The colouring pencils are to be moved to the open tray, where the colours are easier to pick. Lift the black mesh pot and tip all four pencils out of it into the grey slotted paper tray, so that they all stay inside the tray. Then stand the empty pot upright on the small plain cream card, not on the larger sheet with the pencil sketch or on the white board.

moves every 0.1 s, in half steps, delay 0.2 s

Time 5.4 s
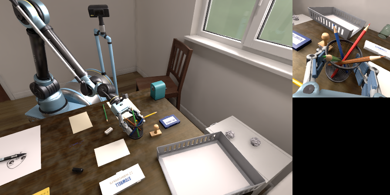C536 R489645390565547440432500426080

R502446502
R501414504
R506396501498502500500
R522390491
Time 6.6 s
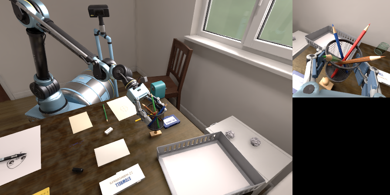C536 R520614373561546435423514437080

R606508442517520472500
R604510442517520470500
R604512442517520470500
R604512442515520470500
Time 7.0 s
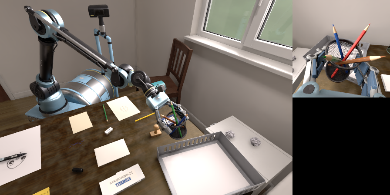C536 R542615361560543432420536452080

R606512442515520470500
R604512442515520470500
R604514442515518470500
R602514443513516472500
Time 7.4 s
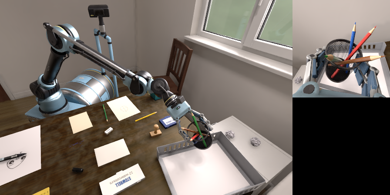C536 R563617349558540429423556469080

R598516447510512475500
R580514456507508483500
R558510467
R531506483
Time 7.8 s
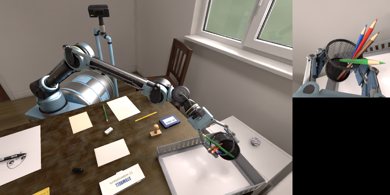C536 R580620340557537427430568479080

hold
R502500502500500498500
hold
hold
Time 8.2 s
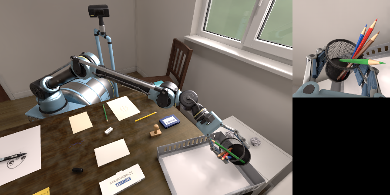C536 R584621337558536427431569480080

hold
hold
R500498500
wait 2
R500500502
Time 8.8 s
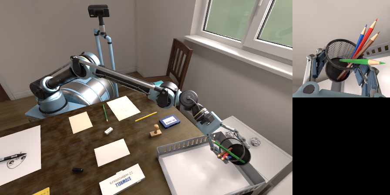C536 R584621337558537427431569480080

hold
R500498502
R500498502503502496500
R500498502506504491500
R500504502511508483500
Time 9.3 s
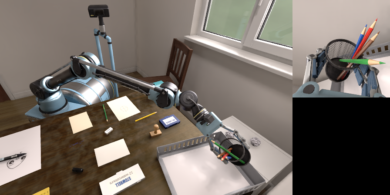C536 R584621337558537427431570481080

R502510502514510476500
R502518502515512470500
R500524502515514468500
R500528502518514466500
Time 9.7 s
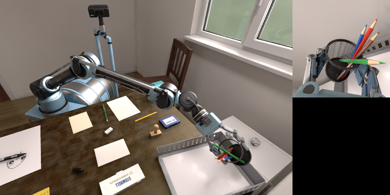C536 R584623337558534426442581492080

R500530502518512466500
R500530502517512468500
R500530502517512468500
R502524502518510466500
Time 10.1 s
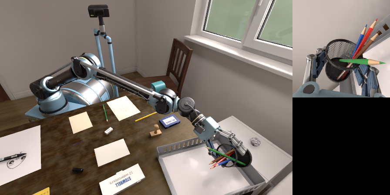C536 R584630337559530425463593508080

R502518502518510466500
R502510502518510466500
R499504504518510466500
R500498502519510469500
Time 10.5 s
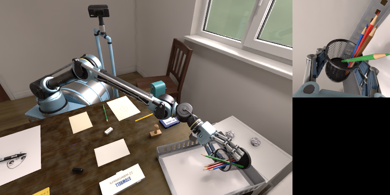C536 R584634337560526424484597521080

R500496502519508469500
R502498502521508471500
R500498502519508473500
R500498502518508475500
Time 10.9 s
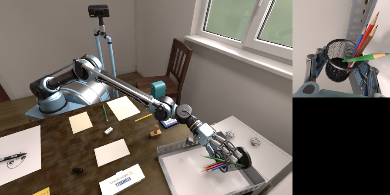C536 R584634337560523424508593534080

R500498502518506477500
R502498502518506479500
R500498502516506478500
R500498502516506478500
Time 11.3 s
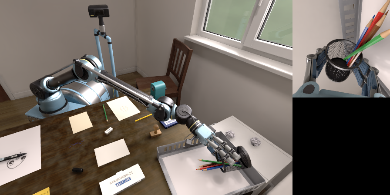C536 R584634337560523424526585546080

R500498502516506478500
R502498500515506480500
R504498501515506480500
R506498501515506480500
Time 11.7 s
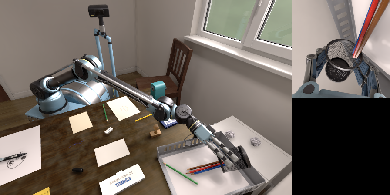C536 R584634337560523424541573554080

R510498502515506480500
R514494500513506480500
R519492497511504482500
R523482496510504485500
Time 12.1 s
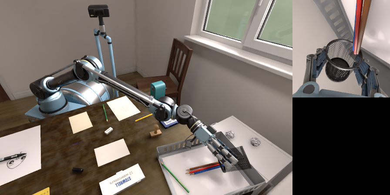C536 R586634337560523424553560560080

R527468496508502489500
R527454498
R523450498500500498500
R514458500
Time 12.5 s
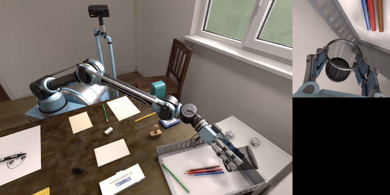C536 R591628336560523424560550562080

R506476501
hold
hold
hold
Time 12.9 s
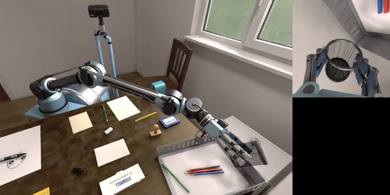C536 R593623335560523424560550562080

R478496513
R454494523497500504500
R425490537492498513500
R411492540488498524500
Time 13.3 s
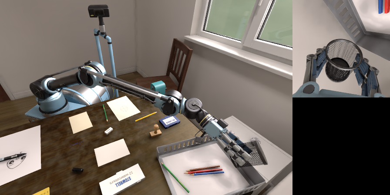C536 R588623337561522424559551562080

R402490545483498530500
R404494543482498534500
R406494544482496536500
R406494542482496538500
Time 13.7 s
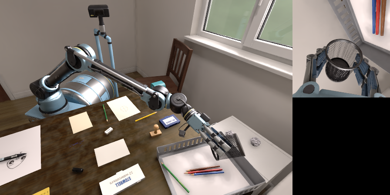C536 R569622345558524422547568556080

R406494544482496538500
R406496544482496538500
R406496544482494536500
R404496541482494536500
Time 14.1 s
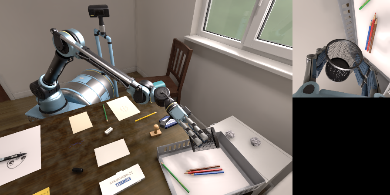C536 R552621352555527421528583548080

R404496541484494538500
R406498542484494538500
R406498544484494538500
R406498544484494536500
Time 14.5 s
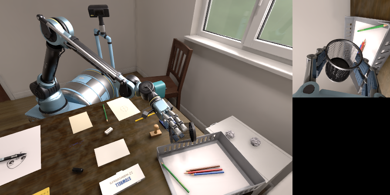C536 R532621360552530420503593537080

R404498543484494538500
R404500543484492538500
R406498544486492538500
R406498544486492536500
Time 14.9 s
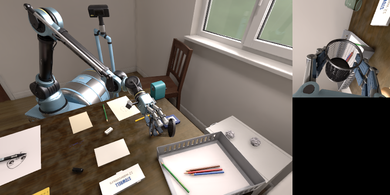C536 R509621370547533418474594523080

R406500544486492536500
R404500543486492538500
R404500543486492538500
R404502543488490539500
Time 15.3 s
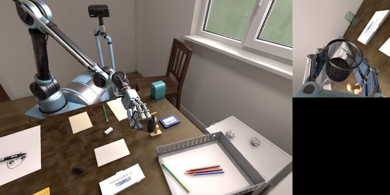C536 R489622378544536418450586511080

R406502544488490539500
R406502544488490539500
R406502544488490537500
R406504544488490537500
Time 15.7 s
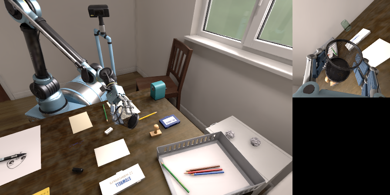C536 R472622385540539417431572500080

R406504544490490537500
R404506543490490539500
R404506543490488539500
R406508544490488537500
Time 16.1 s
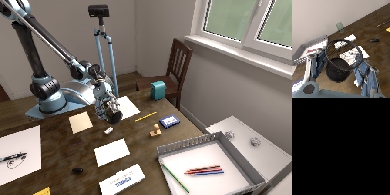C536 R451623393536542417415552489080

R406510544490488537500
R406514544492488537500
R406518544492488537500
R408524544492488537500
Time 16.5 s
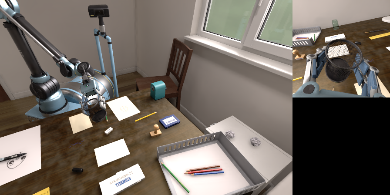C536 R431626401533544416406527478080

R414534541493490529500
R423544536497492522500
R447548528
R469548517501498506500
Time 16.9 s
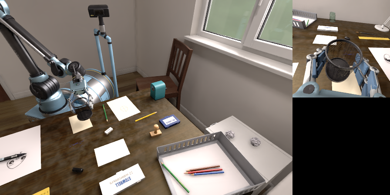C536 R412632409529546416405504469080

R489540508
R497528506
R501514504
hold
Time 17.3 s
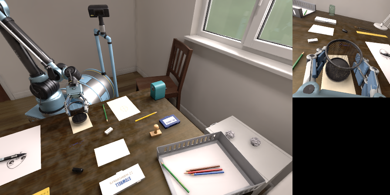C536 R406642412529547417406500467080

hold
hold
hold
hold
hold
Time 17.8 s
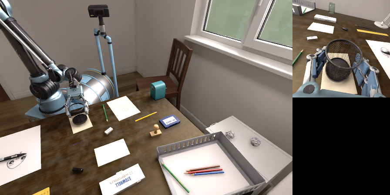C536 R406643412529547417405500467080

R503498505
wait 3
R500502500
R500504498
R500506498
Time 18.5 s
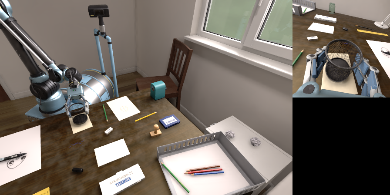C536 R406643412529547417405500467080

R498508498
R498508500
R500506500
R502504502
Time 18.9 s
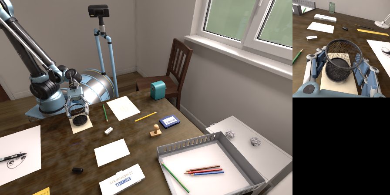C536 R406644411529547417405500467080

R501504504
R499498504
hold
hold
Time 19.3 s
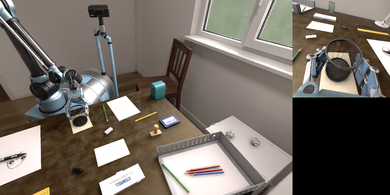C536 R406645411529547417405500467080

hold
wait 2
R502498502500500500540
hold
R501498504
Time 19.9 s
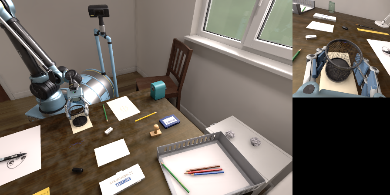C536 R406645411529547417405500467081

hold
hold
hold
hold
